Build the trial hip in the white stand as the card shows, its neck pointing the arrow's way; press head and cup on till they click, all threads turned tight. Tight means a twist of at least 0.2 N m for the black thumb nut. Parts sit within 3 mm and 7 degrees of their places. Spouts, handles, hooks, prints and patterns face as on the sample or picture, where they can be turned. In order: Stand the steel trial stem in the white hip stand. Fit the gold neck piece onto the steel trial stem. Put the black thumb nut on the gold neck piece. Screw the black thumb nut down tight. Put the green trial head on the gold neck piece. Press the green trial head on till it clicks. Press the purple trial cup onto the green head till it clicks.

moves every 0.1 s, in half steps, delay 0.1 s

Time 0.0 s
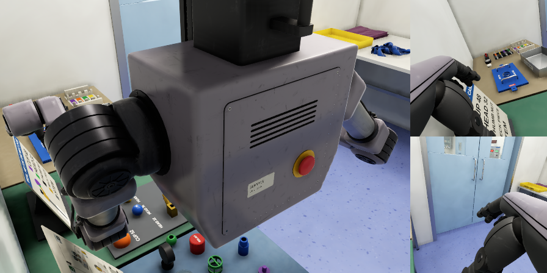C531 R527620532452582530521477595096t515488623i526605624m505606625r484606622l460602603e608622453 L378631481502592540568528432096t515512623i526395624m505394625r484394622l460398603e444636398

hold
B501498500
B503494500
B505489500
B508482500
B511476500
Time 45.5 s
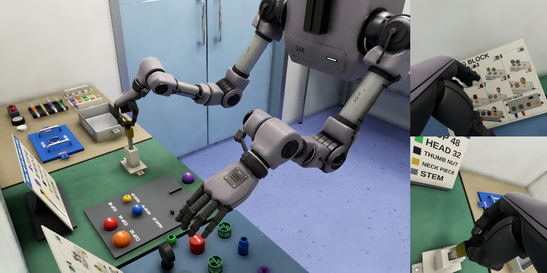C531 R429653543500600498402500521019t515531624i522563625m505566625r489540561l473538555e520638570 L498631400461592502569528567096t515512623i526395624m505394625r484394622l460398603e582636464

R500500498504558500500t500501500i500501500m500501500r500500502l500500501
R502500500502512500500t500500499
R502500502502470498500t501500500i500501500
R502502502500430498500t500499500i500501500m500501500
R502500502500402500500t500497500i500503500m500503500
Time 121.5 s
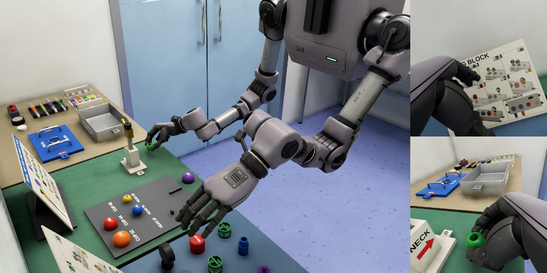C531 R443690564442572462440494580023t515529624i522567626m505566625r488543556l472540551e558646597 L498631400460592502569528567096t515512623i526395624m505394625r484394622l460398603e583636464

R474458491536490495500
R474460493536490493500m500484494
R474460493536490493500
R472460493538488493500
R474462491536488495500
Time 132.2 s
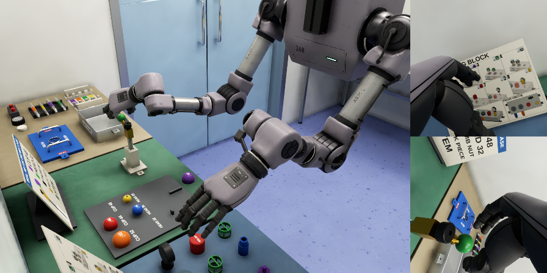C531 R421647551480572567404501471048t515515625i523578626m505578625r489540566l473538559e522638559 L498631400460592502569528567096t515512623i526395624m505394625r484394622l460398603e583636464

R492494512467516485500
R492494512467516485500
R490492512469514485500
R493494514469514485500
R493496514469516485500
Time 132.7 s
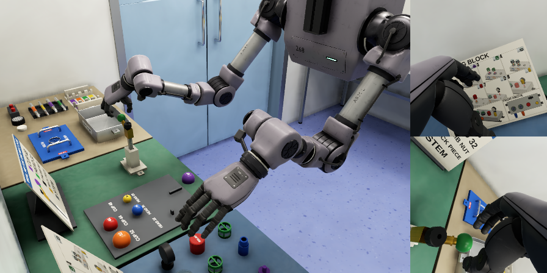C531 R420647554499589545402508483048t515515625i523578626m505578625r489540566l473538559e512633565 L498631400460592502569528567096t515512623i526395624m505394625r484394622l460398603e583636464

R492496512469516485500
R492496512469514485500
R493496514469514487500
R493498514467516487500
R493498514467516485500
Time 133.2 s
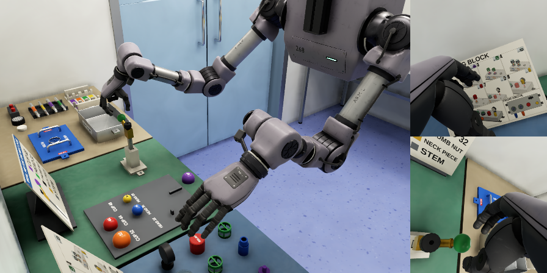C531 R419646556517597517402518493048t515515625i523578626m505578625r489540566l473538559e504627576 L498631400460592502569528567096t515512623i526395624m505394625r484394622l460398603e583636464

R493496514469514485500
R492498512469514485500
R495498514467514485500
R495498514467514485500
R495500514469514487500
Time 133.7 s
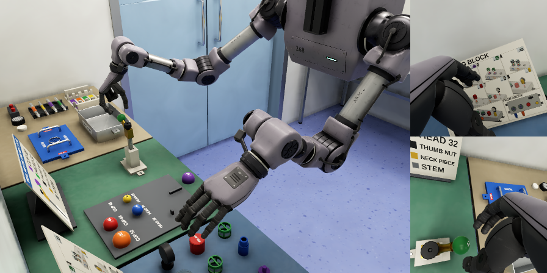C531 R417645558531594486405531499048t515515625i523578626m505578625r489540566l473538559e499620589 L498631400460592502569528567096t515512623i526395624m505394625r484394622l460398603e583636464

R494500512469516487500
R494500512469516485500
R493500514469514485500
R494500512471514487500
R496500510476512489500
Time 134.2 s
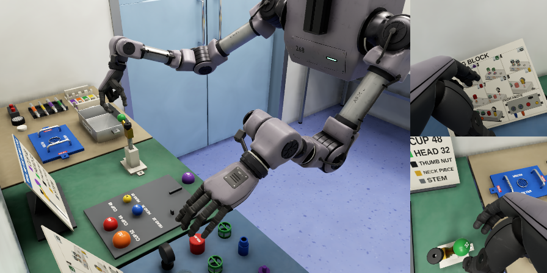C531 R416645561539581456410544501048t515515625i523578626m505578625r489540566l473538559e498614601 L498631400460592502569528567096t515512623i526395624m505394625r484394622l460398603e583636464

R498500508482508493500
R498500504490506496500
R498500502496502498500
R500500500
hold
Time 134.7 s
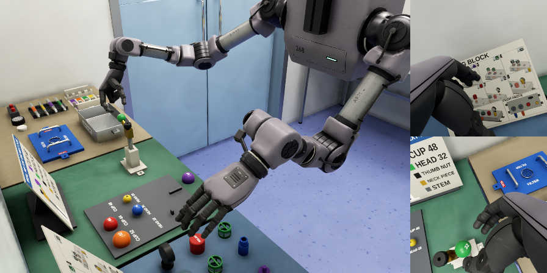C531 R416645562541571442413550500048t515515625i523578626m505578625r489540566l473538559e498612605 L498631400461592502569528567096t515512623i526395624m505394625r484394622l460398603e583636464

hold
R502504498
R504510494t500503500i500498500m500498500
R508516488t500506500i499495500m500495500
R509520484498502500500m500495500
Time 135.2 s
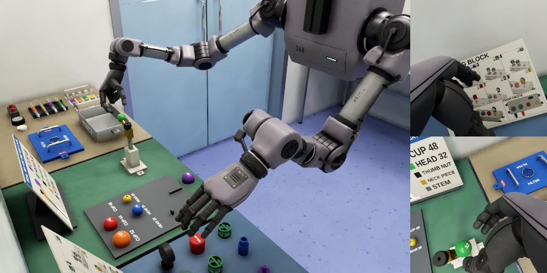C531 R416645561541571443413550500047t515516625i523578626m505578625r489540566l473538559e498612605 L498631400460592502569528567096t515512623i526395624m505394625r484394622l460398603e582636464

R509522482t500505499m500498499
R511522484t501514497i499493499m500494498r500500498l500500498
R509518486t500500499i500499500m500499500r500500501l500500501
R508514490t500496501r500500501l500500501
R506510492
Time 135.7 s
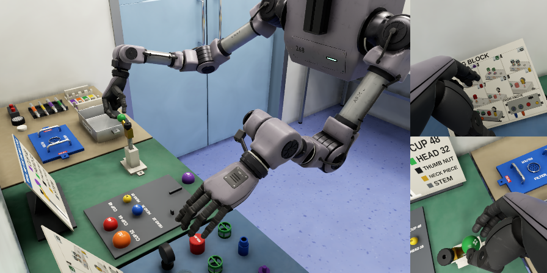C531 R419651557540571442413550501027t515528623i523570625m505571624r489540565l473538558e501616604 L498631400461592502569528567096t515512623i526395624m505394625r484394622l460398603e582636464

R504506494
R502504498
hold
R500500500
Rt500503500i500498500m500499501
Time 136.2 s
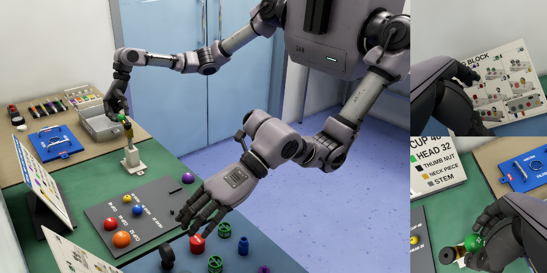C531 R420652556540570442413550501036t515521625i523572626m505572625r489540566l473538560e502617604 L498631400460592502569528567096t515512623i526395624m505394625r484394622l460398603e582636464

Rt500507500i499494500m500495501
Rm500492500
Rt500506500i499494500
Rt500501499i500498499
Rt502520494i499490497m500492497r500500498l500500499
Rt504537484i499482493m500484492r500500497l500500497
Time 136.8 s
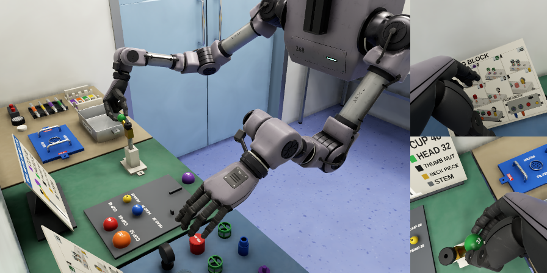C531 R420652556540570442413550501026t515525625i522567626m505566626r489540566l473538560e502617604 L498631400460592502569528567096t515512623i526395624m505394625r484394622l460398603e583636464

Rt506545477i498476491m500479489r500500497
Rt506543478r500500497l500500498
Rr500500497l500500498
Rt506540480m500480490r500500497l500500498
Rt506537482i498479492m500482491r500500497l500500498
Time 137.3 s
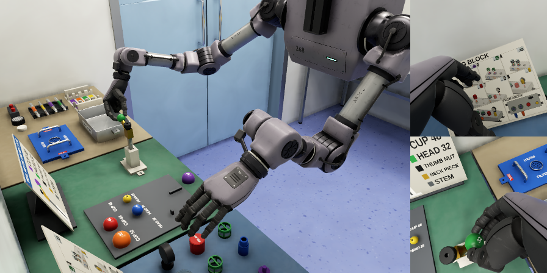C531 R420652556540570442413550501022t514529624i522566625m505565625r489540561l473538556e502617604 L498631400460592502569528567096t515512623i526395624m505394625r484394622l460398603e583636464

Rt505534485i498480493m500483492r500501497l500501498
Rt505531487i499482494m500485493r500501497l500501498
Rt505530489i499483495m500486494l500501498
Rt504528489i499484495m500487494r500501498l500501498
R502504498t504527490l500501498
R506506494t504527490i499485495m500488495r500502499
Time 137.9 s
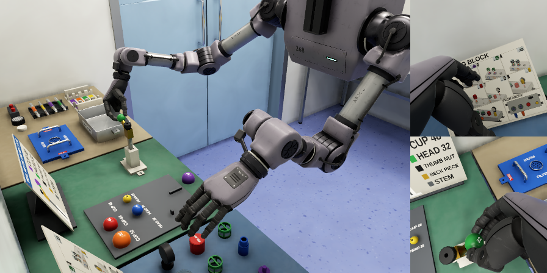C531 R419652556540570442413550501022t515529624i522566625m505565625r488541557l472539552e502617604 L498631400460592502569528567096t515512623i526395624m505394625r484394622l460398603e583636464

R510512488t504528490m500487495
R513518483t504530489i499484495
R517524481t504532488i499484495
R521530475t504533487i499483495m500487494
R523532473t504533486m500486493
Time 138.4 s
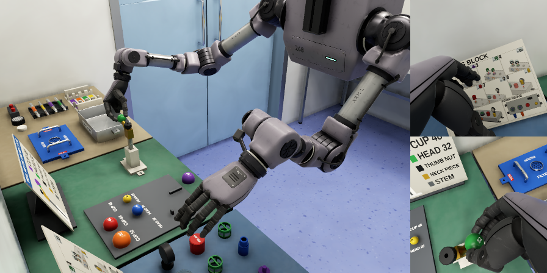C531 R420653555539571442413549501023t515528624i522566625m505564625r488543556l472540551e503618604 L497631400460592502569528567096t515512623i526395624m505394625r484394622l460398603e582636464

R523530475t504534486i499483494m500486494
R517520483t504536485i499482494m500486494
R514512491t504538484m500486495
R506502500t504539483i498481494m500485495
R500492506m500484494
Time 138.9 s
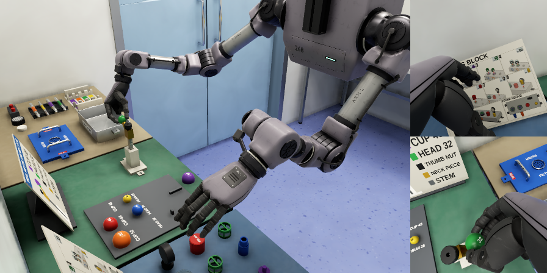C531 R421654553539571442413549501022t515527624i522565625m505563623r488543556l472540551e503619604 L498631400460592502569528567096t515512623i526395624m505394625r484394622l460398603e583636464

R496488508i498481493
R494486508t505536485
R494488506t505533487i499482494m500485494
R496494504t505531488i499483494m500486494
Rt505529489i499484495
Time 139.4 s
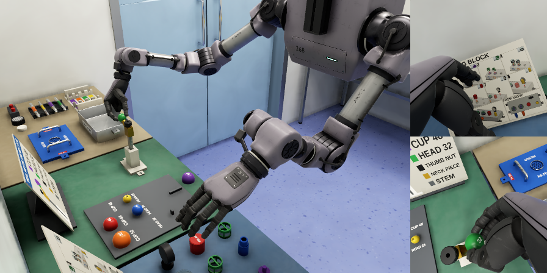C531 R420652555540571442413550501023t514528624i522566625m505564624r488543556l472540551e502618605 L498631400460592502569528567096t515512623i526395624m505394625r484394622l460398603e583636464

Rt504528490i499485495m500487495
hold
Rt503527490m500488495
R500500500
R500502498t504528490m500487495
R502504498t504530489i499484495m500486494
R504506496
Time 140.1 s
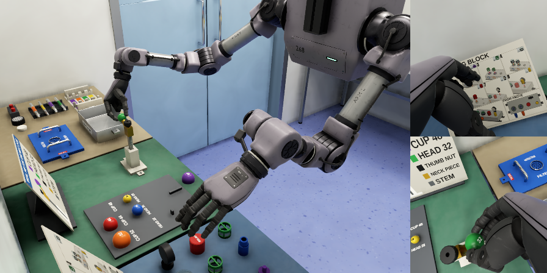C531 R420652555540571442413550501023t515527624i522566626m505564624r488543556l472540551e502618604 L498631400461592502569528567096t515512623i526395624m505394625r484394622l460398603e582636464

hold
R502502498t503523492i499488496m500489496
R500500500t501508498i500496499m500496499
Rt500499500i500501500m500501500
hold
Ri500501500m500501500
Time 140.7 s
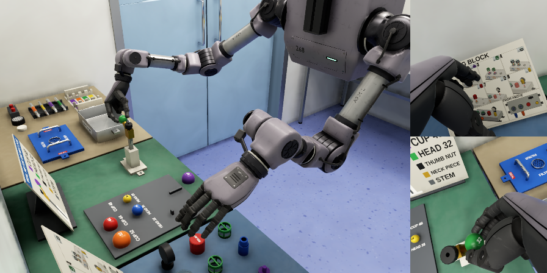C531 R421653554540571442413550501026t515525625i522567626m505566625r488543556l472540551e503618604 L498631400461592502569528567096t515512623i526395624m505394625r484394622l460398603e582636464

Rt500500499
Rt500497500i500502500m500503500
Rt500496500i500504500m500504500
hold
Ri500501500
hold
Rm500499500
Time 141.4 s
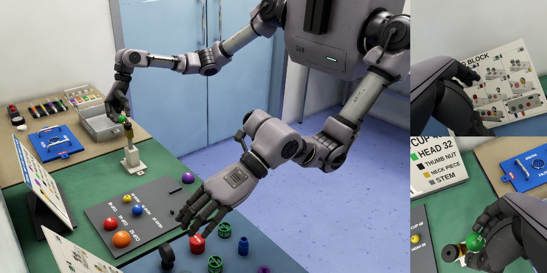C531 R421653554540570442413550501034t515521624i523571626m505570625r488543556l472540551e503618604 L498631400460592502569528567096t515512623i526395624m505394625r484394622l460398603e583636464

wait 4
R500500498
hold
hold
hold
R498498502
R496494506t500498500i500502500m500503500r500499502l500499502
R492482512t500495500i501505500m500507500r500499505l500499504
R491472520500498502500t500499500i500501499m500504500r500499505l500499504
R495464522500492506500t500497500i500503500m500505501r500499505l500499505
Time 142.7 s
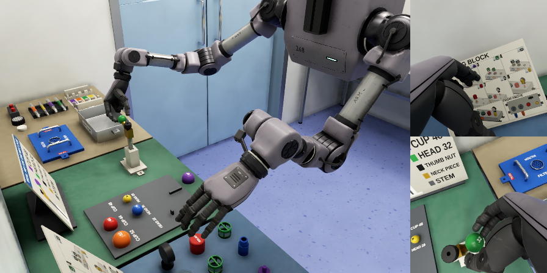C531 R420651555540570442413550501039t515519624i523573626m505573625r488542558l473539553e502617605 L498631400461592502569528567096t515512623i526395624m505394625r484394622l460398603e583636464

R505460518502486510500t500495500i501506500m500506501r500499505l500499504
R518462509505478514500t500492500i501509500m500509500r500499504l500499503
R530462503507472518500t500491500i501510500m500510500r500499503l500500502
R538466498507470518500m500506500l500500501
R542466494507468520500
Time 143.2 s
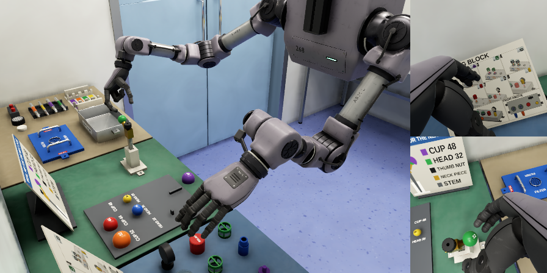C531 R423642559541577450409541489057t515511624i524583625m505584625r489541565l473538559e502612613 L498631400460592502569528567096t515512623i526395624m505394625r484394622l460398603e583636464

R544468494507468520500
R544470494507468520500
R546482488505468518500
R547496482505468518500
R555520472507470520500
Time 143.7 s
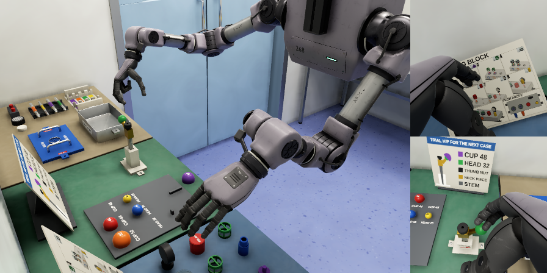C531 R434634558538587467410525464064t515508624i524586626m505587626r489540566l473538559e507605626 L498631400460592502569528567096t515512623i526395624m505394625r484394622l460398603e583636464

R559542462507470520500
R564560453505470518500
R566570447505470518500
R566574447507470518500
R568576447507468520500
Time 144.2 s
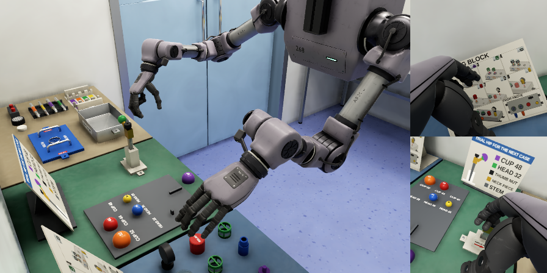C531 R450646549528594482420512441064t515508624i524586626m505587626r489540566l473538559e516615626 L498631400461592502569528567096t515512623i526395624m505394625r484394622l460398603e582636464

R568574449507470520500
R568576449507470520500
R568576447507468520500
R568576447507468520500
R564574449507472518500
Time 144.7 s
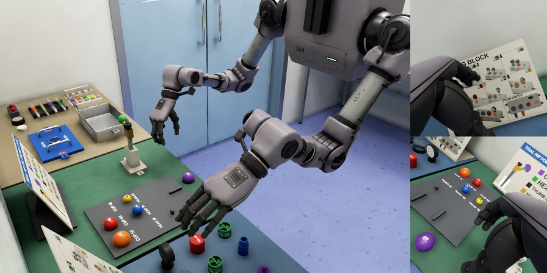C531 R468667535514599494439503421064t515508624i524586626m505587626r489540566l473538559e538640605 L498631400461592502569528567096t515512623i526395624m505394625r484394622l460398603e582636464

R560576452507474516500
R548566458504480512500
R535556467502486510500
R521542477502490506500
R509526486
